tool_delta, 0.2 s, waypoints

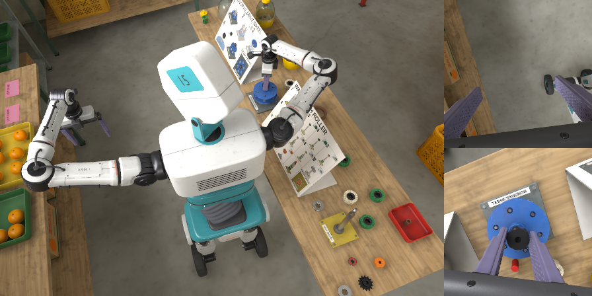R 160 1192 1098, 0 100 0, 15 0 99, 37. L -602 1074 728, 0 100 0, 96 0 28, 128. Base. Camera 1313, -4 85 52, 100 5 0

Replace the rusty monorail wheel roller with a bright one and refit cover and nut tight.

R501500503500500544515 L501500500 B500500500
